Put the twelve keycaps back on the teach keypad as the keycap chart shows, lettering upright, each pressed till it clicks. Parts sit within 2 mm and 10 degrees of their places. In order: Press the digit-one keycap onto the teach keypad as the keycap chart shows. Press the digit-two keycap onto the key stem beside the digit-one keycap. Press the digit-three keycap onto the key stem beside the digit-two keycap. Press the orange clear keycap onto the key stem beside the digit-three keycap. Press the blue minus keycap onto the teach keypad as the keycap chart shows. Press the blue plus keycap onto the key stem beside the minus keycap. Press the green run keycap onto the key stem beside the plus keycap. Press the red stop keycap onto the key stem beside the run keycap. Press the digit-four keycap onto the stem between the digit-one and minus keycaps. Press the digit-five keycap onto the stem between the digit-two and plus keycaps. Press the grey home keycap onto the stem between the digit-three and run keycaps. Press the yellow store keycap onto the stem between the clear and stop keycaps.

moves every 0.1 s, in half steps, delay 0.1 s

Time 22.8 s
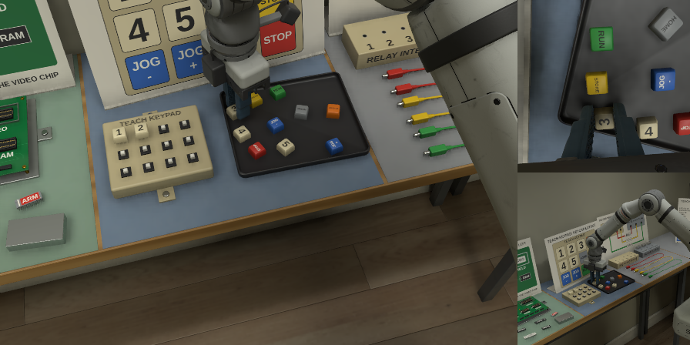C555 R487670399500600500555500417019e524553336

R500482500
R497466499
R488456492500506500500
R471460484500514500500
R440462471500524500500
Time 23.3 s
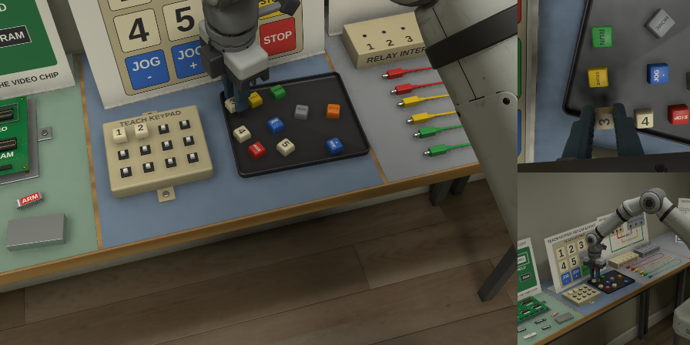C555 R486665399500600500554500416019e525550334

R413464458500532500500
R402478452500534500500
R410492455500532500500
R434504467498524501500
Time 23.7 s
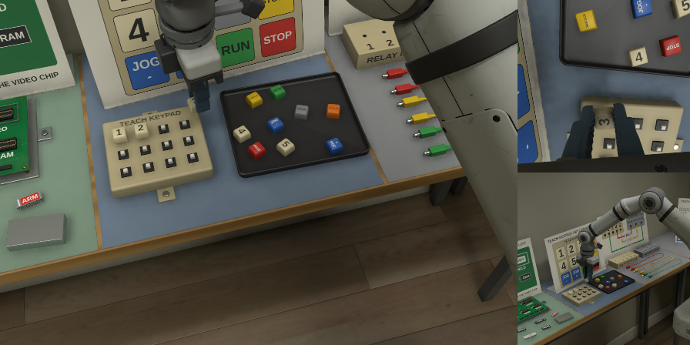C555 R468658391500600500534500406019e516550328

R458506478498514501500
R481506491500506500500
hold
R500500500
